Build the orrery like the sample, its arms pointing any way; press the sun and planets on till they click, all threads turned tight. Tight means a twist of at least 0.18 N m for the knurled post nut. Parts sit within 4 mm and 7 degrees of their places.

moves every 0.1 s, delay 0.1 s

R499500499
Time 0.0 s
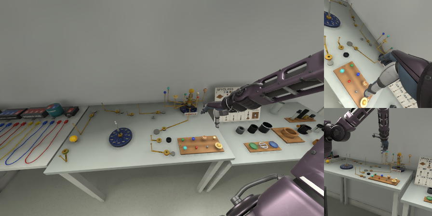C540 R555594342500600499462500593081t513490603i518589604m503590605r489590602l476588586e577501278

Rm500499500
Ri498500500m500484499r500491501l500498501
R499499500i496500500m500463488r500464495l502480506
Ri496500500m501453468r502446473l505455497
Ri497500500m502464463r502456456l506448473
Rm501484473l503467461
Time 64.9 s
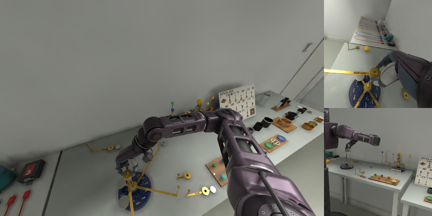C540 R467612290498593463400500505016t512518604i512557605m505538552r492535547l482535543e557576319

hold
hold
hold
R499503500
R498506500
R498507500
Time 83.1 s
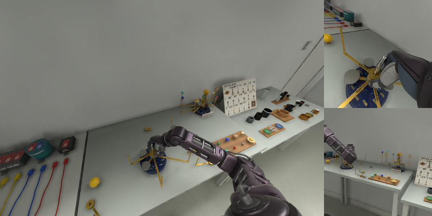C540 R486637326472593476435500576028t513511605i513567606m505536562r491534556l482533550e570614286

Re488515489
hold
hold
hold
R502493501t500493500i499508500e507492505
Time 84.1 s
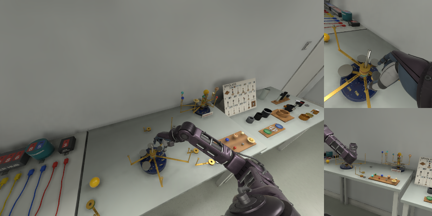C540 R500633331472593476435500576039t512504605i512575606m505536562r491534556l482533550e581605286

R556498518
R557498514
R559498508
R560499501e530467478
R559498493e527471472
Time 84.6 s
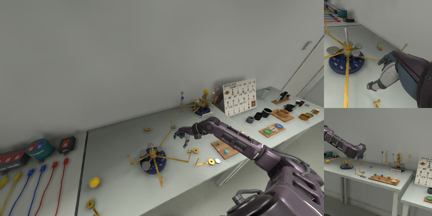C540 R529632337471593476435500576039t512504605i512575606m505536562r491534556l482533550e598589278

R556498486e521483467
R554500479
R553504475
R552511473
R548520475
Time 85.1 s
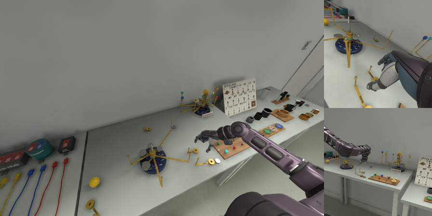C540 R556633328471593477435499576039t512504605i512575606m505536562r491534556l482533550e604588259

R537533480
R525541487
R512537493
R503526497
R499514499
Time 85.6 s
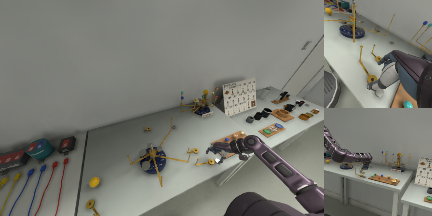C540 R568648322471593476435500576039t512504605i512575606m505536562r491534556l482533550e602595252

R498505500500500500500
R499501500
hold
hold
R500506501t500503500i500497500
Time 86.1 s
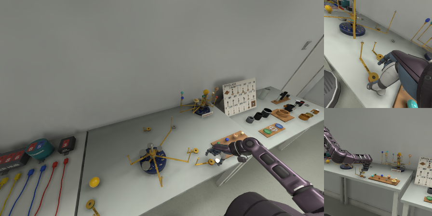C540 R568650322471593476435500576039t512504605i512575606m505536562r491534556l482533550e601596253

R500512501
R500516501i500497500
R500515500t500503500i500497500
R499512500i500497500
R499508500t500502500i500496500
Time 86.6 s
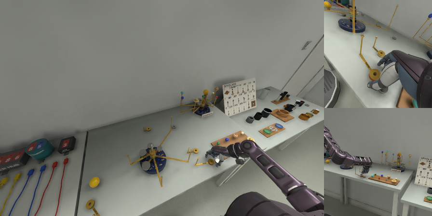C540 R568656323471593476435500576033t512508605i512571606m505536562r491534556l482533550e599599254

Rt500503500
Ri500496500
Rt500503500i500495500
Rt500503500i500494500
Rt500504500i500494500
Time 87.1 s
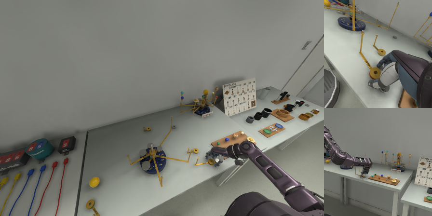C540 R568658323471593476435500576026t513512605i512564606m505536562r491534556l482533550e599599254

Rt500504500i500493500
Rt500504500i500493500
Rt500505500i500493500
Rt500505500i501493500
Rt500505499i501494498
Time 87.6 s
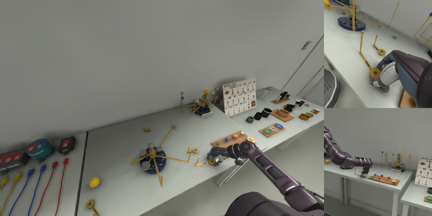C540 R568658323471593476435500576018t513516605i512557606m505536562r491534556l482533550e599599254

Rt501511498i502489497m500500498r500500498l500500499
R499495500t501517496i502484494m500500497l500500498
R499487500t501518495i502483494r500500497e506491500
R496475503500499500500t501519495i502482494m500500497l501500498
R490463508500497500500m500500497r500500498l501500498
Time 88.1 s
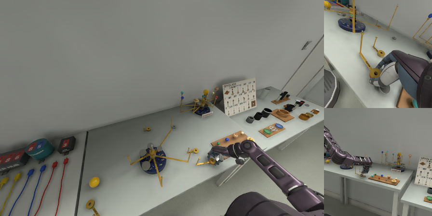C540 R568653323471593476435500576016t512517604i512555605m505536559r492533553l482533548e601596254

R482457516500494500500t501513498i502488497r500500498
R473458524500490500500t501511498i502489497m500500497r500500498l500500498
R465464530500487500500t501513498i502487497r500500498
R462472534500486500500t501515497i502485496m500500498r500500498l500500498
R462478534500487500500t502518496i503483495m500500498r500500498e488481555
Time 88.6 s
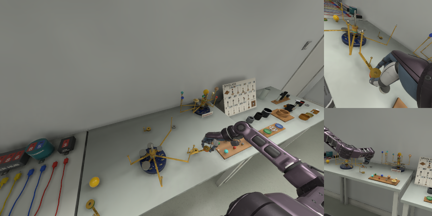C540 R555635335476593471423500564017t512517605i513556606m505537555r492533550l482533545e601587271

R465483533500488500500i503482494m500501498r500501498l500501499e481492549
R467485531500488500500l500501499
R461485529500486501500e465513544
R453483528501483500500t502518496r500501499l500501499e460506547
R447480520501482500500e462496545
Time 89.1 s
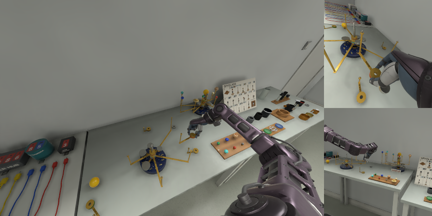C540 R537627349484592465410500544017t512517605i513555606m505537553r492534548l482534543e587588294

R445479509501481500500e467488538
R445479494501481500500e475486529
R447480482501481500500e480487521
R450481472501483500500r500501499e485488516
R453483467500484501500e488486514
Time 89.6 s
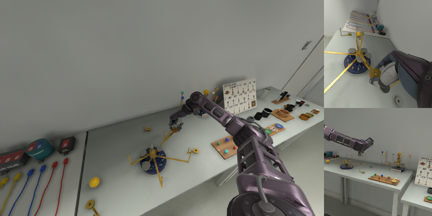C540 R512618346496593463401501513017t513517605i513555606m505537553r492535547l482535543e575583308

R454484464500484501500e487485514
R454485464500484501500e483482516
R455486465500485500500e479481517
R458489467499486500500e478481516
R470497475499490500500e483488511
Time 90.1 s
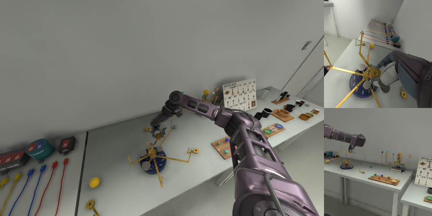C540 R490611329505593463401500487017t513517605i513555606m505537553r492536547l482535543e566574316

R484505486500495501500
R494507494t503517496i502484495r499501500
Rt502511498i501489497
R499501499500500500500t502509499i501492498
hold
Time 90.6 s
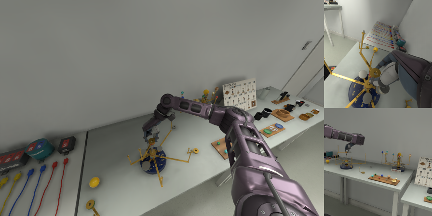C540 R486613326506593463402500482017t514516605i512556606m505537553r491536547l482535543e563573317

Rm500500501r500500501l500500501
R500500499t500510498
R499503498
R498506497
R498507497
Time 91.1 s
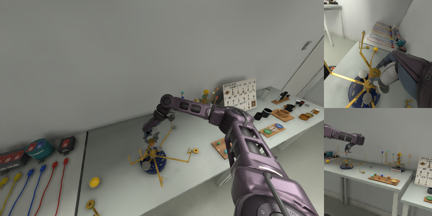C540 R486615326506593463402500482017t514517605i513556606m505537554r491536548l481535544e563574317

R499506498
R499505499
R499505499
hold
hold
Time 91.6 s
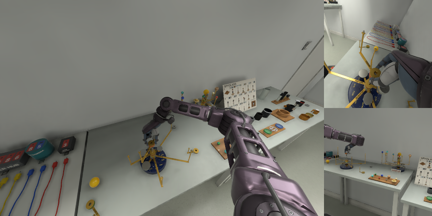C540 R485617325506593463402500482017t514517605i513556606m505537554r491536548l481535544e563575317

hold
R500504499
R500510499
R499519498
R499526498
R499530499
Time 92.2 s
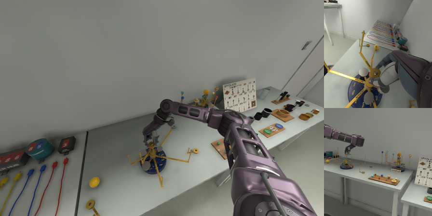C540 R485623325507593463402500482017t514517605i513556606m505537554r491536548l481535544e562579316

R499528499
R499522499
R499515500
R499507499
R499502499
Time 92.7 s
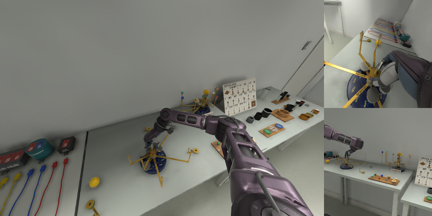C540 R485634325506593463402500482017t514516605i513555606m505537554r491536548l481535544e561583315

hold
Rt499510499
hold
Rt499505499i500496499
Rt501500500i500500501
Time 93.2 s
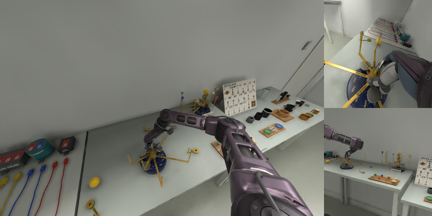C540 R485634325506593463402500482018t513516605i513555606m505537554r491536548l481535544e561583315

Rt501498500i500502500
Rt500496500i500504500
Rt499490499i500514499m500500502r500500501l500500501
Rt499485499i500519499m500499505r500499503l500499503
Rt499492499i500514499m500499506r500498505
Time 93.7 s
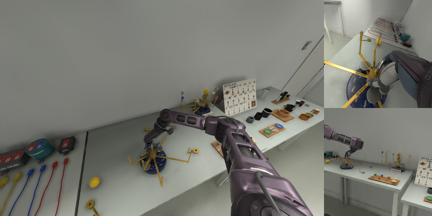C540 R485634325506593463402500482029t514509605i513565606m505537555r491536548l481535544e561583315

Rt499497500m500500505l501498504
Rm500500504r500500503l501499503
Rr500500502
Rr500500502l500500501
Rl500500501
R500495499
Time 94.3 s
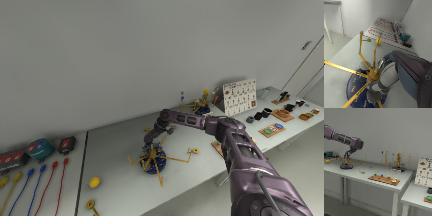C540 R485634325506593463402500482040t512503604i513575605m505536562r491534555l482533549e561583315

R500487499r500499501
R499475499e503486504
R498461499e504480505
R496450499e502477506
R493444499500499500500e498475507
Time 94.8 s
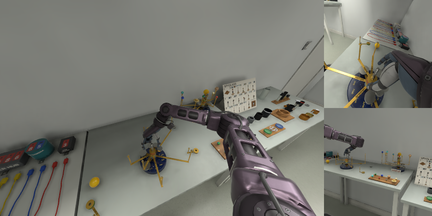C540 R485620325506593463402500482040t512503604i513575605m505536562r491533556l482533550e563576317

R485445500e491468510
R475448500500498500500e480465513
R464458501501497500500e468469514
R453472502502497500500
R445488503502496500500
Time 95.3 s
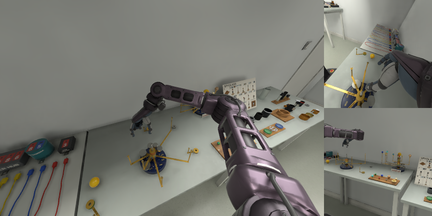C540 R472597326508593465402500478040t512503604i513575605m505536562r491533556l482533550e550562323

R442501503501496500500
R441509502502496501500
R443514499502496501500
R445517491502496501500
R448519481503496501500
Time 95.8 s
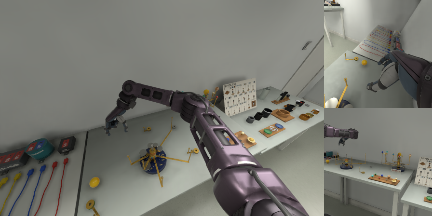C540 R444601327510594467404500471040t512503604i513575605m505536562r491533556l482533550e522564323

R454519469503496501500
R463518459503495501500e473507491
R473518451502495501500e483508493
R481517447502496501500e491508495
R486520445502496501500e492508496
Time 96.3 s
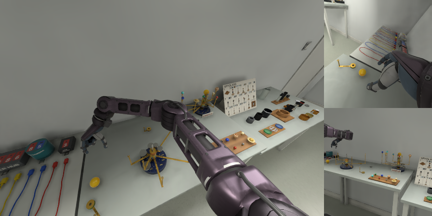C540 R427611307511595472407500464040t512503604i513575605m505536562r491533556l482533550e509569319

R488523446501496501500
R489528450501497501500
R490534454501497501500
R491541460
R493548467501498500500
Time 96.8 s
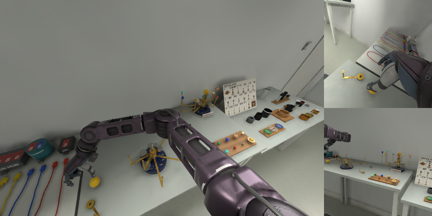C540 R422625284512596474409500458040t512503604i513575605m505536562r491533556l482533550e502576315

R495551477
R497551485
R498544492500499501500
R499532496e499527486
R500518498e501520489
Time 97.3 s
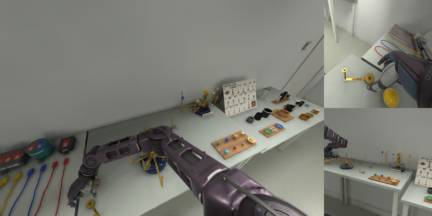C540 R421648277512596475410500457040t512503604i513575605m505536562r491533556l482533550e499591308

R500508499
hold
hold
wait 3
R501500500
hold
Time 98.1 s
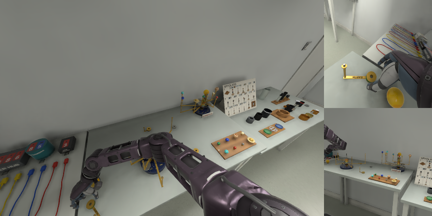C540 R421650277512596475410500457040t512503604i513575605m505536562r491533556l482533550e500594306

hold
R500499499
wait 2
R500506498t500504500i500493500
R500512497
R500516497t500504500i500494500
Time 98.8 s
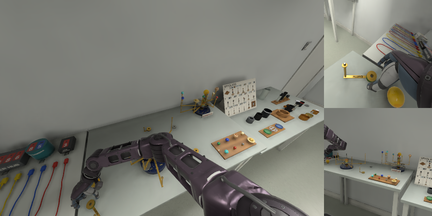C540 R421652277512596475410500457035t512506604i513570605m505536562r491533556l482533550e500595306

R500516498t500504500i500495500
R500513499i500495500
R500508500t500504500i500495500
R500503500t500504500i500495500
R500501499t500504500i500496500
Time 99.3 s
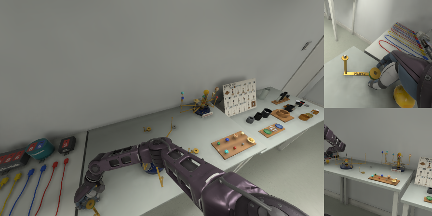C540 R421657277512596475410500457026t512511604i513563605m505536562r491533556l482533550e499598303

Rt500504500i500496500
R500500499t500504500i500496500
Rt500505500i500496500
Rt500505500i500496500
Rt500502500i500498500
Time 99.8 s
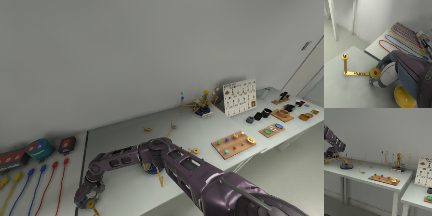C540 R421658276512596475410500457019t512516605i513558605m505536562r491533556l482533550e499598303

Rt501507499i501493499r500500499
Rt501516496i502484495m500500497r500500497l501500498
R500496499t502522493i503478492
R500488499t502521494
R502476501t502523493i504478492m500500497r500500498l501500498
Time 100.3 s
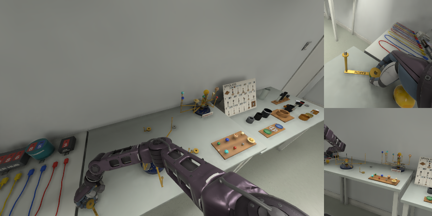C540 R421656276512596475410500457016t513518604i512556605m506536559r491533553l482533548e500597304

R504462502r500500498
R508453505500501500500t501522494m500500497r500500498l500500498e511473522
R514449509e516470524
R520450514500502499500m500500497r500500498l500500498e522470524
R526452518e528473522
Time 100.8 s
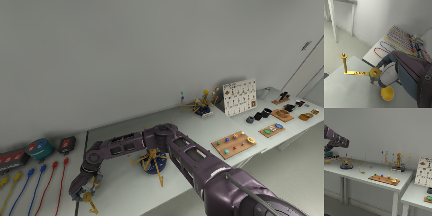C540 R426634280511596475409500458016t512518604i513556605m506537556r492533551l482533545e506585314

R531457521500502500500e534476520
R534462524500502500500t503522494m500501498r500501498l500501499e537479517
R537467527500503500500e542480515
R539471528500503499500
R541474529499503499500
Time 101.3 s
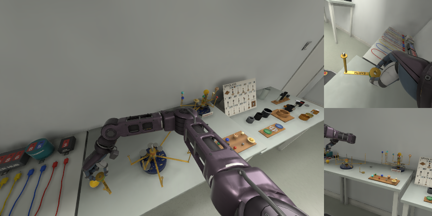C540 R443616293510596475407500463016t513518604i514556605m506538553r492534548l482534544e525574322

R542477530499503499500
R542479531500503500500
R543479531500503500500
R543481531500503499500e541487497
R543484531500503499500e538488495
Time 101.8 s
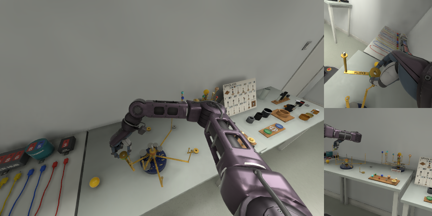C540 R464605308509596474405500468016t513518604i514556605m506538553r492534548l482534544e547569323

R543488532500503499500e539491492
R545494532500503500500
R541506529500503500500
R532520523r500501499l500501499
R519527514500501499500
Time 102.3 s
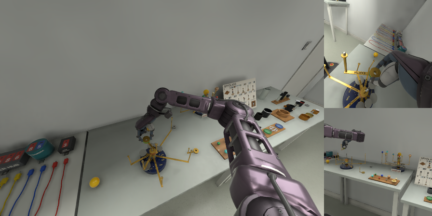C540 R484606323507596474404499473016t513518604i514556605m506538553r492534548l482534543e563568318

R508526506
R502517501
R499508499
Rr500501500
hold
